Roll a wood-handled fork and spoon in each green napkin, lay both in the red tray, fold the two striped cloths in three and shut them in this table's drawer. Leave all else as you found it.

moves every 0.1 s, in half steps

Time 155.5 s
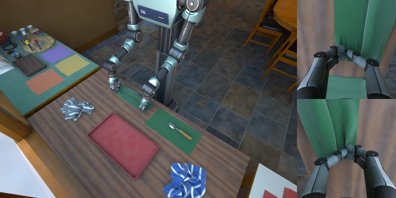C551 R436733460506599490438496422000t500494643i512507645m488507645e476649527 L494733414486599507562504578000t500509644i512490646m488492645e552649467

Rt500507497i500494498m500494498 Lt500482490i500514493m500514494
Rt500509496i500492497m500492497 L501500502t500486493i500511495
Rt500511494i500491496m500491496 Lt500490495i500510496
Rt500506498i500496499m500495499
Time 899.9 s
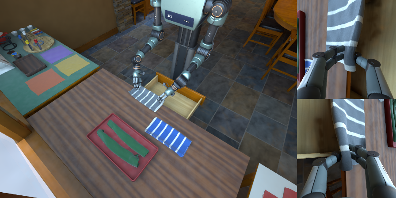C551 R481733466507572431449443436004t500490643i512510645m488511646e524669567 L526733431437576482551557564004t500510643i512489645m488488645e611669501

R504494505t500505498i500495498m500495498 L504494505t500496499i500504499m500504499
R502494503t500506498i500495498m500495498 L501494504t500495499i500504499m500505499
R502494503t500506498i500494498m500494498 Lt500494498i500505499m500505499
R504496502t500507497 L500496503t500493497i500506498m500506498
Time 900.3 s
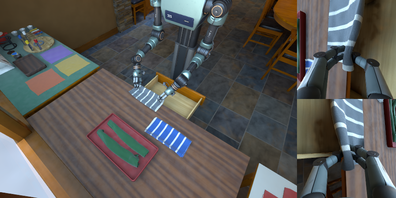C551 R482732466507572431449443436002t500491643i512509645m488510645e525669567 L526732431438576482551557564001t500508643i512491645m488490645e611669502

Rt500508497i500493498m500493498 Lt500492497i500507498m500507498
R503498500t500509496i500492497m500492497 L501496502t500491496i500508497m500508497
Rt500510496i500491497 Lt500490496
Rt500511495i500490496m500491496 Lt500489495i500509496m500509496
Rt500512495m500490496 L500498503t500488494i500510496m500510496
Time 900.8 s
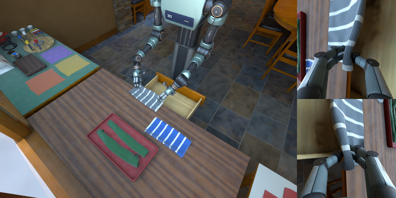C551 R482732466507572431449443436001t500491643i512509646m488510645e525669567 L526732431437576482551557564000t500508643i512491645m488490645e611669502

Rt500513494i500489495m500489496 Lt500487494m500511496
Ri500488495 Li500511495
Rt500514493i500487495m500487495 Lt500486493m500511495
Rt500515492i500487494m500487494 Li500512495m500512495
Rt500516492i500486494m500486494 Lt500485493i500513495
Rt500517491 Lt500485492m500513494
R501496502 L501498502t500484492i500513494
R502492503 L502492503i500514494m500514494
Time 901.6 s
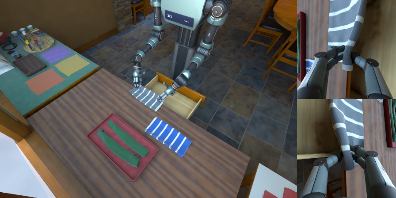C551 R482732466507572431449443436001t500491644i512509646m488510646e525669567 L526732432437576482551557564000t500508644i512491646m488491646e611669502

R504486505 L505488506t500483491
R505484506 L506486508
R505482506497498500500 L505484506498500501500
R505484506 L505484506
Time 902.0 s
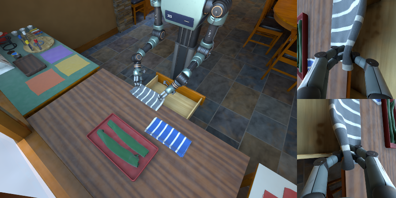C551 R483729467508571430449443436001t500491644i512509646m488510646e526669569 L527729433437576482551558564000t500508644i512491646m488491646e612669504

R505484506 L506484508
R506486508 L506486508
R506484508 L505486506
R506484508499500498500 L506484508
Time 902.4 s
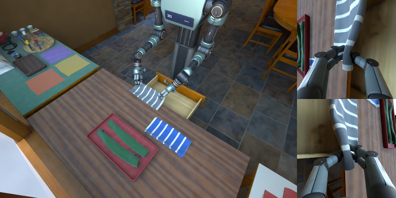C551 R484726468508571430449443436001t500491644i512509646m488510646e528669570 L528727434437576482551558564000t500508644i512491646m488491646e613669506

R506484508 L509484508502500499500
R506484508500498497500 L509484508
R507484509500498497500 L506484508
R507484509500498497500 L506484508502500499500
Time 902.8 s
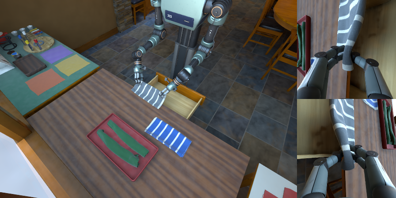C551 R485723470510571430449444435001t500491644i512509646m488510646e528669572 L529724435438576482551557565000t500508644i512491646m488491646e614668508

R506486511 L507484509
R506484511500498497500 L509486511502500499500
R509486511 L509486511
R509488511500500497500 L507488509502500499500
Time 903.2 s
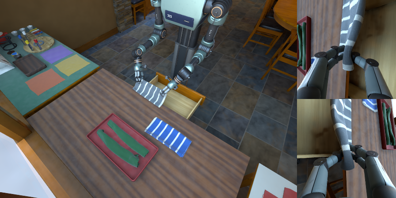C551 R487721472512571431448445435001t500491644i512509646m488510646e529669574 L531721437438577483551556565000t500508644i512491646m488491646e615668509

R509490511500500497500 L509490511
R509490511 L509490511502500499500
R509490511 L509490511
R510492513 L510492513
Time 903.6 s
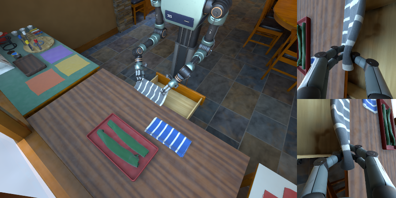C551 R488719474512571431448445435001t500491644i512509646m488510646e530668576 L532719439439578484552555566000t500508644i512491646m488491646e616668511

R510492513502500499500 L510492513
R512492511 L510494515502500499500
R512494511 L508494514
R511496514 L511496514
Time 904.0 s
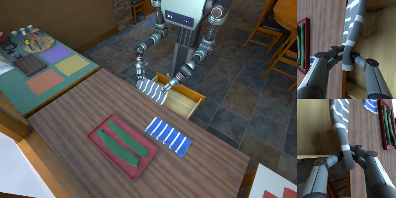C551 R490718476513572431447446434001t500491644i512509646m488510646e533668577 L534718442440578484552554566000t500508644i512491646m488491646e617667514

R510496515 L511496514
R507496509 L507496509
hold
R501498502502500499500
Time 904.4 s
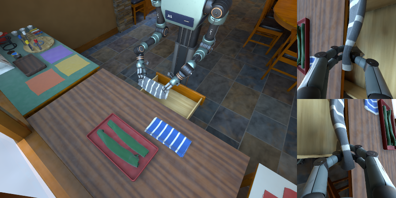C551 R491718478513572431447446434001t500491644i512509646m488510646e534667579 L535718443440578484552554566000t500508644i512491646m488491646e618666516

hold
hold
hold
hold
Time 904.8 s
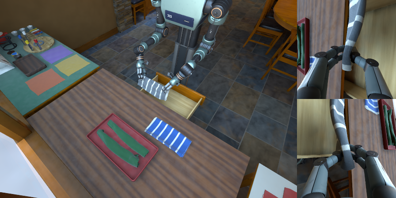C551 R491718478513572432447447434001t500491644i512509646m488510646e534667579 L535718443440578484552554566000t500508644i512491646m488491646e618666516

hold
hold
hold
hold
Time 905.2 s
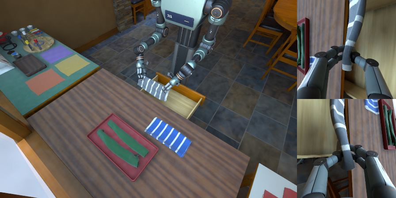C551 R491718478513572432447447434001t500491644i512509646m488510646e534667579 L535718443440578484552554566000t500508644i512491646m488491646e618666515

hold
hold
hold
hold
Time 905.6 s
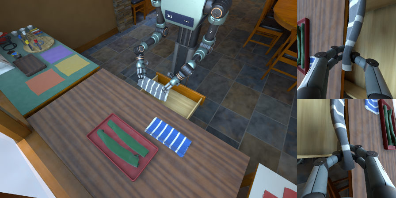C551 R491718478513572432447447434001t500491644i512509646m488510646e534667579 L535718443440578484552554566000t500508644i512491646m488491646e618666515

hold
hold
hold
hold
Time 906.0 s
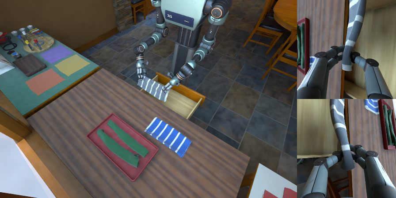C551 R491718478513572432447447434001t500491644i512509646m488510646e534667579 L535718443440578484552554566000t500508644i512491646m488491646e618666515

hold
hold
hold
hold
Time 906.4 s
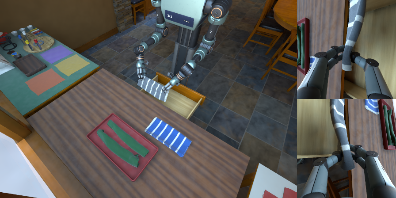C551 R491718478513572432447447434001t500491644i512509646m488510646e534667579 L535718443440578484552554566000t500508644i512491646m488491646e618666515

hold
B500504500
B500516500
B500533500
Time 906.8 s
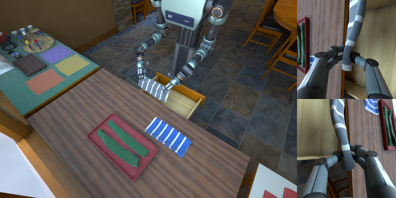C551 R493718476514572432447447434001t500491644i512509646m488510646e536667577 L537718442440578484552554566000t500508644i512491646m488491646e620666514

B500547501
B500555501
B500553501
B500545500
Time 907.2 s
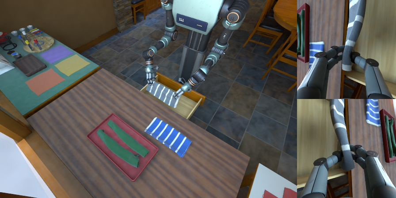C551 R512718461513572432447447433001t500491644i512509646m488510646e552667564 L556718426439578484552554567000t500508644i512491646m488491646e637667501

B500529500
B500512500
hold
hold
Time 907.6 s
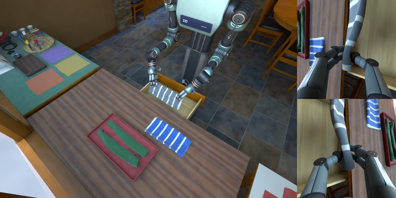C551 R515718459513572432447447434001t500491644i512509646m488510646e557667560 L559718424440578484552554566000t500508644i512491646m488491646e642666497

hold
hold
hold
hold
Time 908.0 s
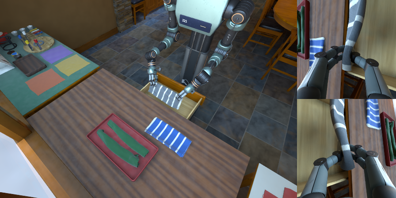C551 R515718459513572432447447434001t500491644i512509646m488510646e557667560 L559718424440578484552554566000t500508644i512491646m488491646e642666497

hold
hold
hold
hold
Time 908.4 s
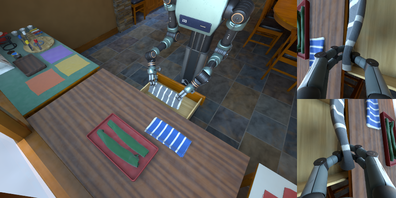C551 R515718459513572432447447434001t500491644i512509646m488510646e557667560 L559718424440578484552554566000t500508644i512491646m488491646e642666497

R503500500 L503500500
R499510498498500501500 L500510497498500501500
R496522495497502502500 L498522497497500502500
R495528494497502505500 L496526495
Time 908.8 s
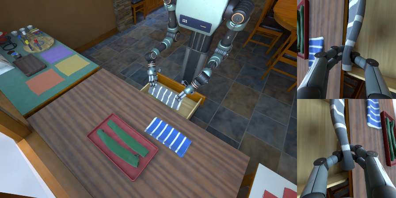C551 R515721458512571431447446435001t500491644i512509646m488510646e557667560 L559721424439577483551555566000t500508644i512491646m488491646e642667496

R496528495 L496526495497502502500
R498528497498500504500 L496526495497502502500
R498528497497502505500 L498526497495500504500
R499528498 L499528498
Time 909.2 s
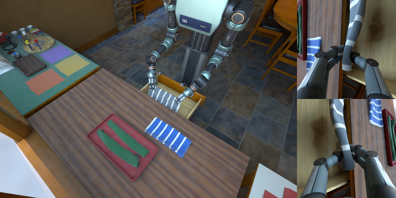C551 R514726457510571430449443436001t500491644i512509646m488510646e557668559 L558726422437576482551557564000t500508644i512491646m488491646e642667495

R499528498497502502500 L500528500496500501500
R497526500498500504500 L499526498497500502500
R499528498498500504500 L499528498497500502500
R500526500498500504500 L502526499497500502500
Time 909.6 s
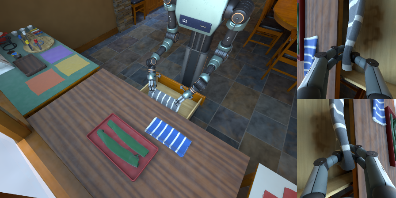C551 R513733456508569428450441437001t500491644i512509646m488510646e556668558 L557733422436574480550559563000t500508644i512491646m488491646e642667493

R500526500497502502500 L500526500497500502500i500515493
R500524500497502502500 L500524500497500502500
R501522502498500504500 L501522502497500502500
R501518502 L501518502
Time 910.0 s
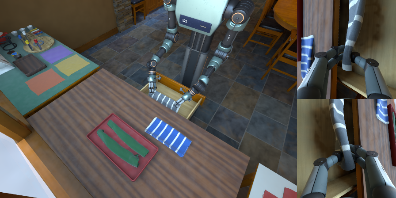C551 R513738456506569427450439438001t500491644i512509646m488510646e555668557 L557738422435573479549561562000t500508644i512491646m488491646e642668492

R501516502498500501500 L501516502498500501500
R502516503 L502514503
R502514503498500501500 L502514503
R504512505 L504514505498500501500
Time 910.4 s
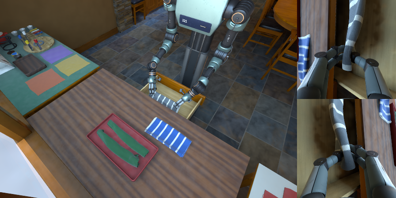C551 R513742456505568427451438439001t500491644i512509646m488510646e554668556 L557742422435573479549562561000t500508644i512491646m488491646e641668492

R504512505498500501500 L504512505
R505512506 L505512506
R505512506498500501500 L505512506
R505512506 L505512506498500501500
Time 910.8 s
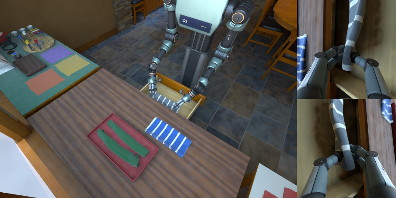C551 R514745457505567426451437439001t500491644i512509646m488510646e554668556 L558745423434572478548563561000t500508644i512491646m488491646e642668491

R505512506 L505510506
R506510508 L506512508
R507510509 L506510508
R509512511 L507510509
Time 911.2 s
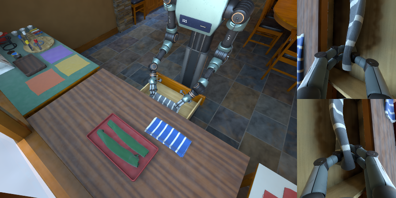C551 R515747459505567426451437439001t500491644i512509646m488510646e554668557 L559747424434572478548563561000t500508644i512491646m488491646e642668492

R509510511 L509510511
R509510511 L509510511
R509508511 L509508511
R506504508 L506506508
